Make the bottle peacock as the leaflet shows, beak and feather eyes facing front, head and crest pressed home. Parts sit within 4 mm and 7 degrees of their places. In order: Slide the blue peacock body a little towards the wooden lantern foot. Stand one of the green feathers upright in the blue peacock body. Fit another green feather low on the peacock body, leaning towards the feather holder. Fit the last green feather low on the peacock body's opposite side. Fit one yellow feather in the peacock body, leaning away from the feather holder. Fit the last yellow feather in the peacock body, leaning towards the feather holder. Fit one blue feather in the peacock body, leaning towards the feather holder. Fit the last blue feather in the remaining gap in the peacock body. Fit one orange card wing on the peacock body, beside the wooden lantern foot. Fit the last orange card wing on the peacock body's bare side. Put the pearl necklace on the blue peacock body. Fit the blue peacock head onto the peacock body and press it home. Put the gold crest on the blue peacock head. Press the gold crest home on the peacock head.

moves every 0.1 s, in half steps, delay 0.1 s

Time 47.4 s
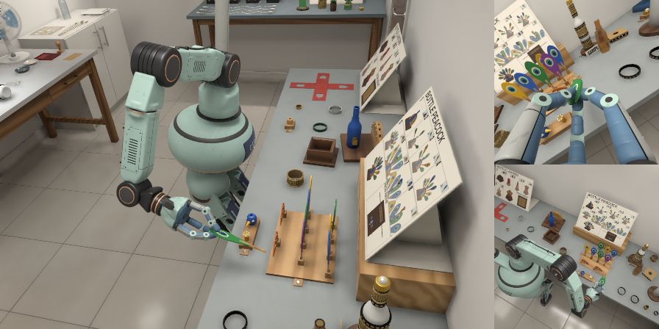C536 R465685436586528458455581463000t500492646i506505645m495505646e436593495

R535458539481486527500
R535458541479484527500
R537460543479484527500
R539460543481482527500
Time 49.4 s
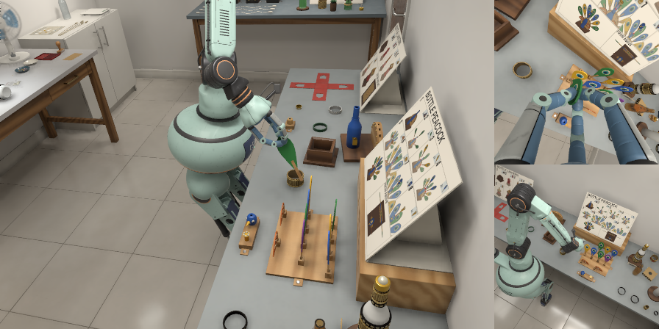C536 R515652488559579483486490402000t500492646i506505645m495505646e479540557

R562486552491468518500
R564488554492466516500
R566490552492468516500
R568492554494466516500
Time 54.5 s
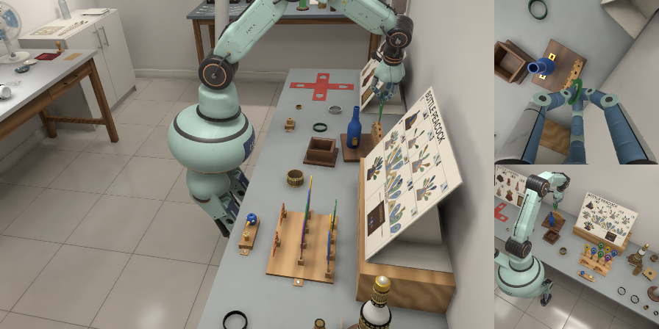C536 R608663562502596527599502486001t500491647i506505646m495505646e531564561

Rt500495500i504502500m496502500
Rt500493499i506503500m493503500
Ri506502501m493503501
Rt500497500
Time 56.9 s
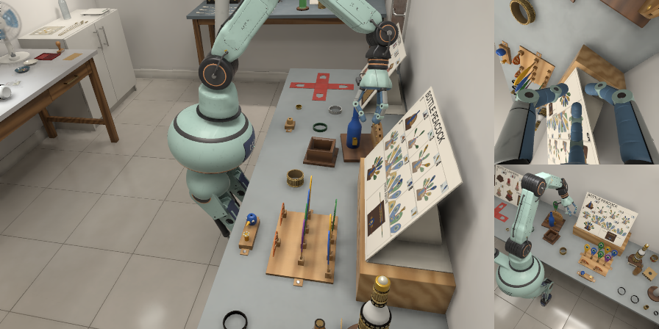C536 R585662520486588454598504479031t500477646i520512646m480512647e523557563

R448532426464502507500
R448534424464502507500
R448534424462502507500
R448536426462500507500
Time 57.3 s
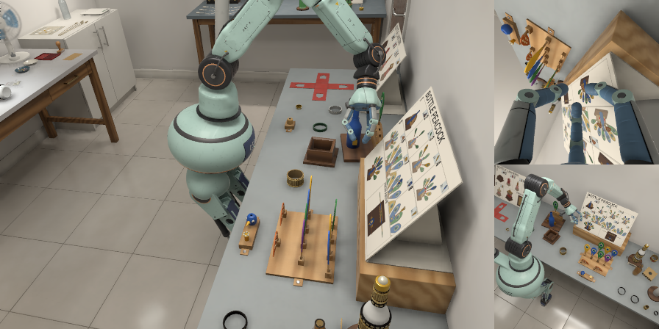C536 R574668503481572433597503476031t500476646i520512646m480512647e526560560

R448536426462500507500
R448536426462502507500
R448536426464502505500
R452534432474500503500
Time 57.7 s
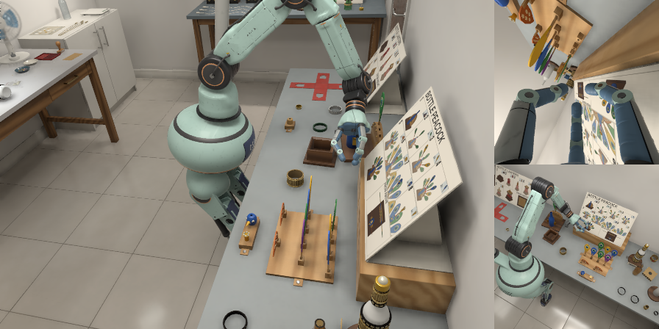C536 R563675486478550416597501475031t500476646i520512646m480512647e533567555

R458530441484500504500
R465522453492500502500
R477514469
R488506486
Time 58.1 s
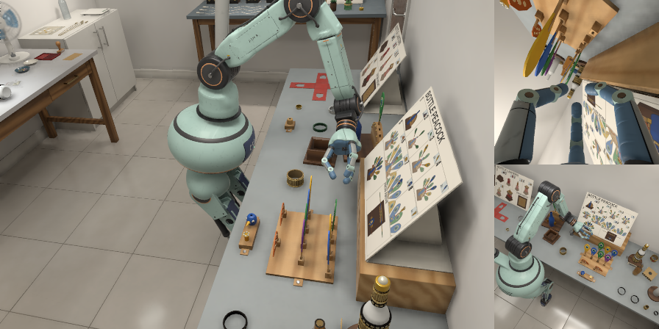C536 R554680474477541412597500475031t500476646i520512646m480512647e536575546

R496502496
hold
hold
R500506488
R501510474
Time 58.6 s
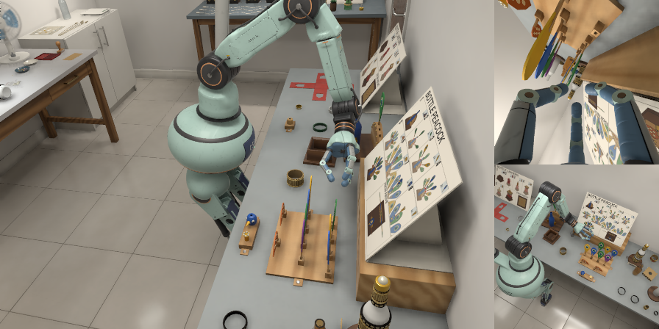C536 R554681474477541412597500475031t500476646i520512646m480512647e536575546

R497518454
R490524442
R482532433
R476534433
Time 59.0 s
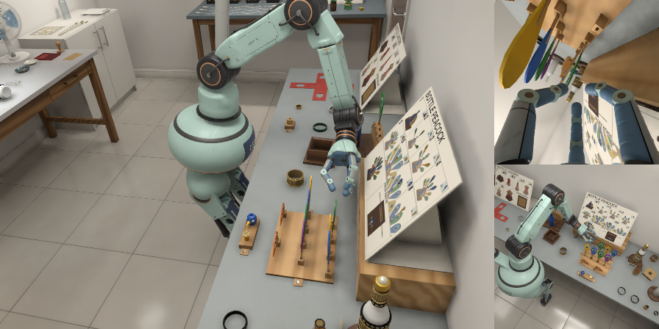C536 R553684465477541412597500475031t500476646i520512646m480512647e537579540

R478534439500498500500
R482530449
R487520460
R491514470
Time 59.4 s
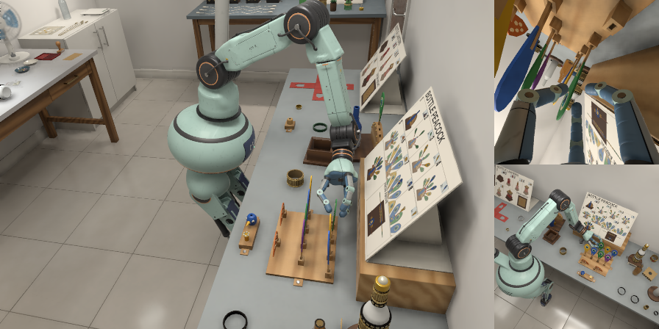C536 R548691452478541412597500476031t500476646i520512646m480512647e536586530

R496508484
hold
hold
hold
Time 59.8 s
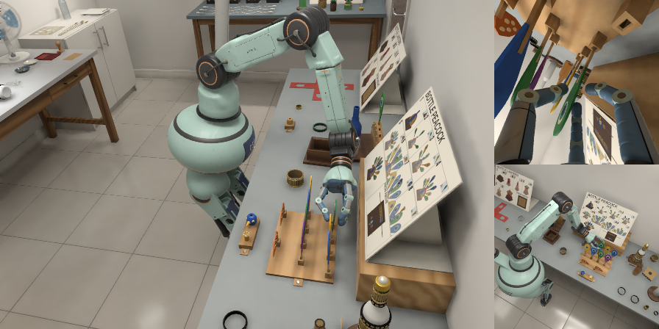C536 R547693447478541411597500476031t500476646i520512646m480512647e535588527

R492496504t500501500i498498499m503498499
R486496506t500507498i490494496m510494496
R488498506t500504500i496498500m504498500
Rt500503501i498499501m502499501
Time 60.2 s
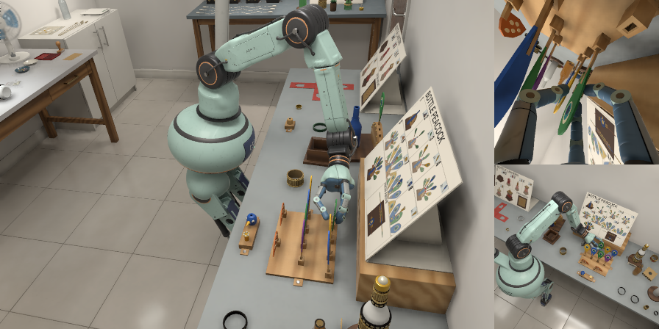C536 R545693448478541411597500476021t500480645i515509645m485509645e535587527

R500500500t500502501i500500502m501500502
Rt500503501i498499501m503498501
Rt500504500i497498500m504498500
Rt500505500i496498500m505497500
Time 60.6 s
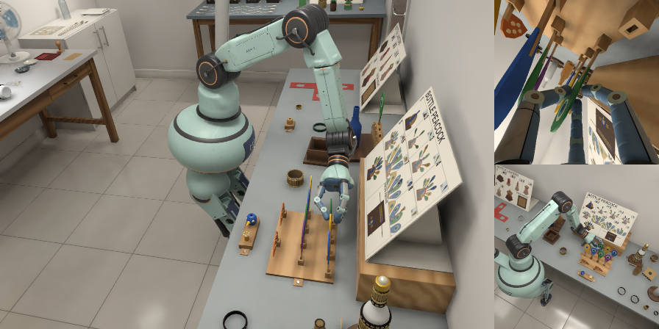C536 R545693448478541411597500476017t500483647i514508647m486508647e535587527

Rt500505500i496498500m505497500
Rt500505500i496498500m505497500
Rt500505500i496497500m505497500
Rt500500499i496497500m501499500
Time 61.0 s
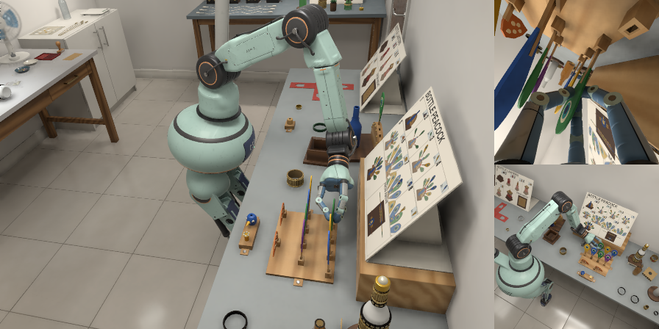C536 R545693448478541411597500476007t500489647i510506647m491505647e535587527

Rt500499500i495497500
Ri495497500
Rt500507497i493496495m508495495
Rt500515492i485491488m518489488
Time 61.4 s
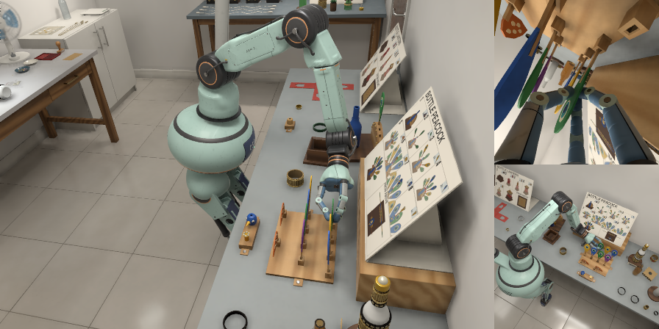C536 R545693448478541411597500476003t500488647i506504647m492504647e535587527

Rt500522487i477486480m526485480
R500498500t500521487i477486480m526485479
R500486500
R500472500
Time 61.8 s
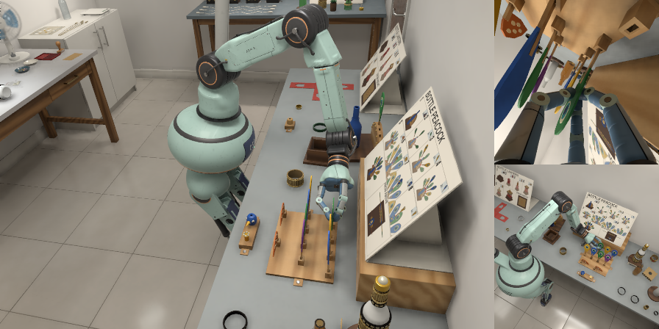C536 R545692448478541411597500476000t500490646i505503645m495503646e534586528

R500456500t500520488
R500448502
R502450504
R506460512502500500500
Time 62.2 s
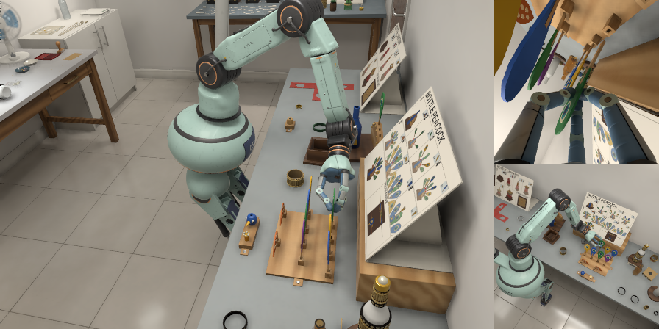C536 R545683448478541411597500476000t500490646i505503645m495503646e531580530

R513466528508500500500
R521468545514500498500
R528470567524500497500
R535474583530500497500
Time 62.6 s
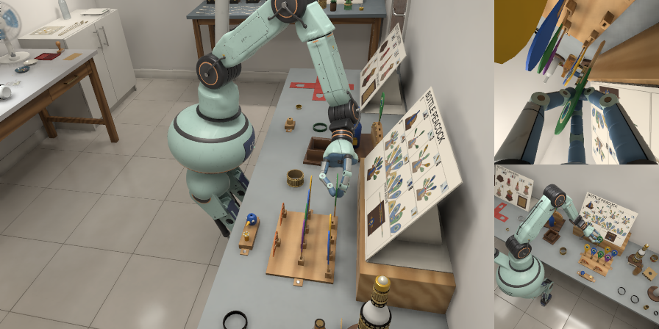C536 R548676456479548415597501476000t500490646i505503645m495503646e528572536

R541478591532500495500
R543486591532498495500
R545490591530498497500
R547492594528498497500
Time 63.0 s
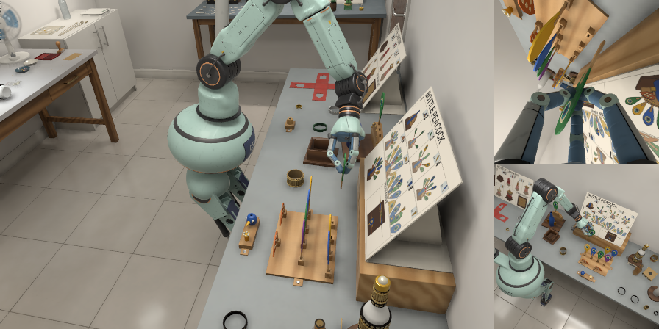C536 R557672476482567428597503478000t500490646i505503645m495503646e523562547

R551494594528500495500
R551496594530500495500
R551502590530498497500
R553504590528498497500
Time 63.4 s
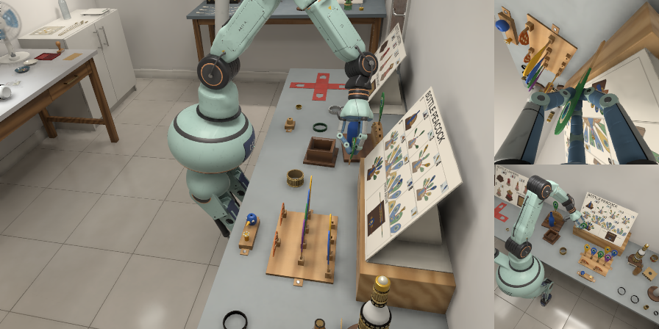C536 R570671499485582445598505480000t500490646i505503645m495503646e522558556

R559506590530498495500
R561510586532498495500
R564516580534498493500
R566520572534496493500
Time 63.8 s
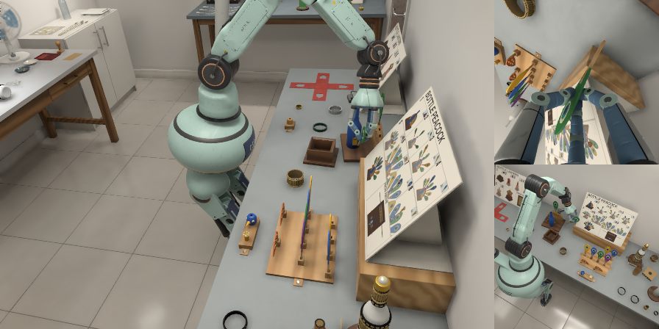C536 R581673516488591461598505482000t500490646i505503645m495503646e524559559

R564526556534496493500
R559532538536498493500
R548536511534498493500
R542538491530496493500
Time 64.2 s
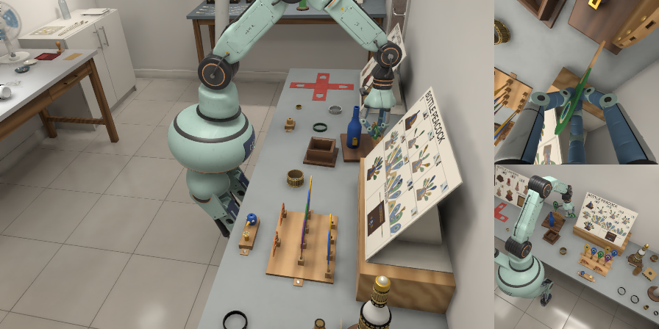C536 R595680527494599488599504486000t500490646i505503645m495503646e532566556

R535544475522498495500
R529548467516498496500
R523540471
R515528478504500498500
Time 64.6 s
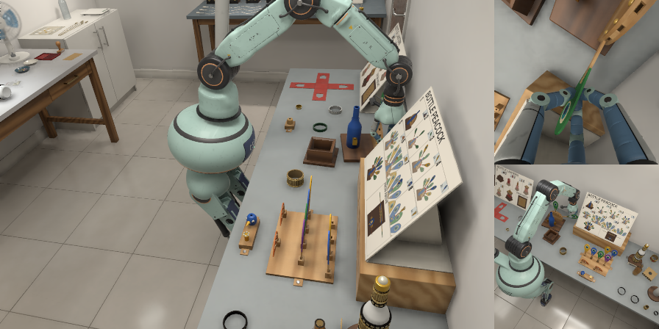C536 R602688522497600500599503488000t500490646i505503645m495503646e537574550

R506514490
R502504498
hold
hold
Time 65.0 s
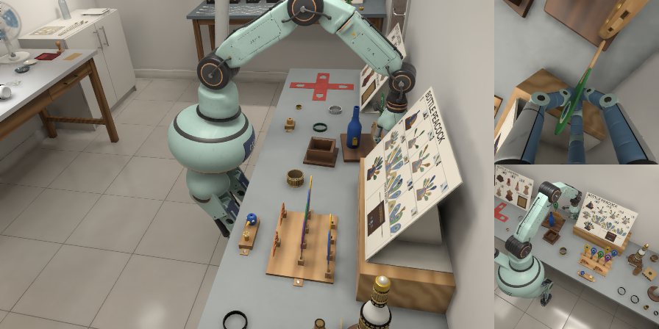C536 R603691521497600501599503488000t500490646i505503645m495503646e539577548

R502502508498500498500
R504504516
R503506520
R501508518500498500500
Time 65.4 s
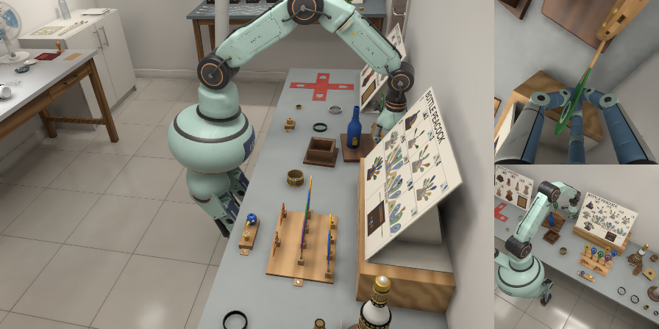C536 R604691523498600500599502488000t500490646i505503645m495503646e539577549

R502508516
R501508518
R503510520
R503510524
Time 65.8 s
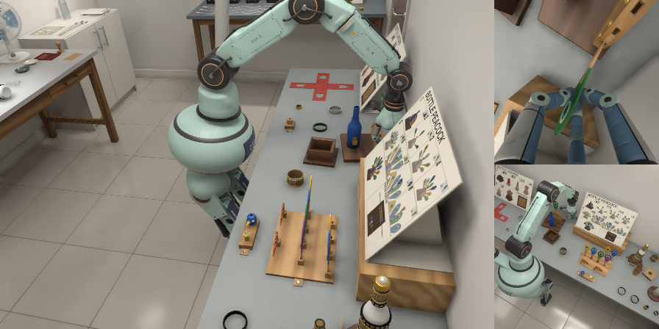C536 R604693527498600500599502488000t500490646i505503645m495503646e540577551

R503510522
R501508520
R502506514
R502504510
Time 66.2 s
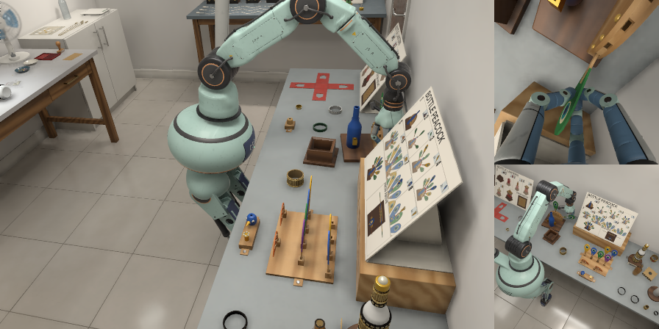C536 R605695531498600500599502488000t500490646i505503645m495503646e541578552

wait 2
R500500500
hold
Rt500515492i482489487m519489486
Rt500505497i494496496m507496496
Rt500499500i501500500m499500500
Rt500497500i503502500m497501500
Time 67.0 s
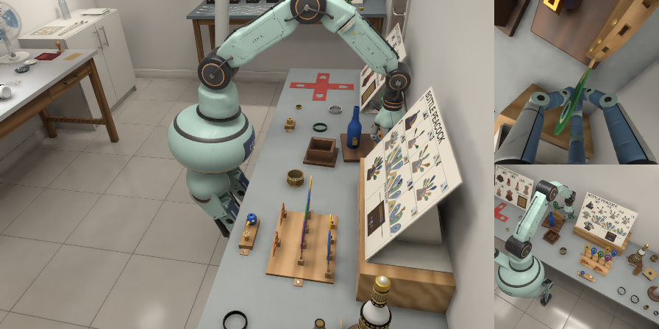C536 R605695532498600500599502488002t500488646i506504646m494504646e541578553

Rt500496500i504502500m496502500
Rt500494500i506503500m493504500
Ri506503500
Rt500499500m495503500
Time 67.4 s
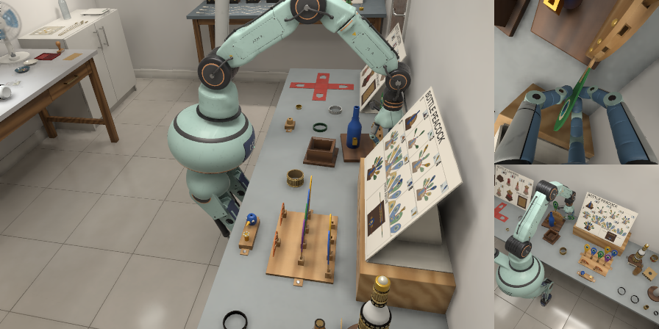C536 R605695532498600500599502488014t500482647i512507646m488507646e541578553

R500498500t500496500i507504501m493504501
R502486500t500494500i508504501m493504500
R504472500m494503500
R504462500
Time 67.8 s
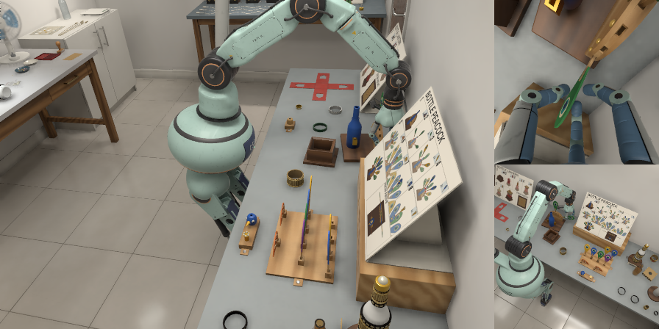C536 R605693532498600500599502488029t500477647i520511647m481511646e540577553

R500456500i501501500
R490450498
R480444495502502500500
R464436489506504500500
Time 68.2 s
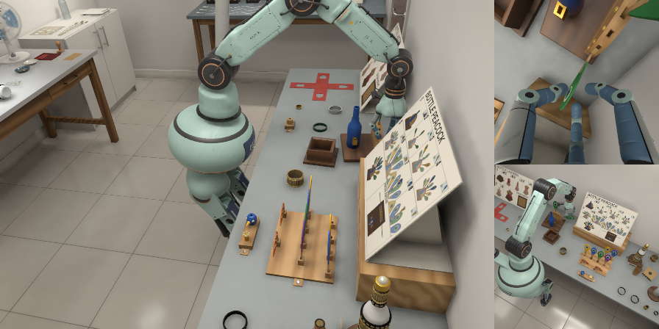C536 R604683532498600500599502488032t500476647i521512647m479512646e537572554

R449432478506504498500
R433436464506504498500
R423444452508502498500
R422456442508502498500
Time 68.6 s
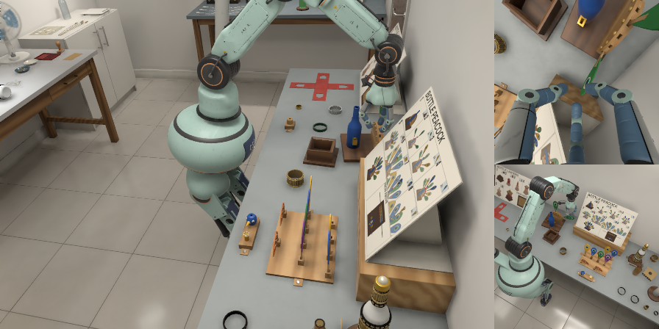C536 R592669526500600505599500485032t500476647i520512647m479512646e526561553

R422464432506504500500
R424472424506504500500
R428478420506502500500
R433484416506502500500
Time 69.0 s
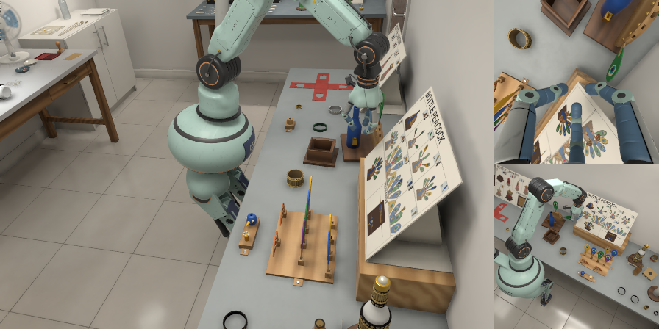C536 R574661509502599510599500483032t500476647i520512647m479512646e512554547

R433488412504502500500
R437492412504502500500
R437494412504502500500
R435498410504504500500
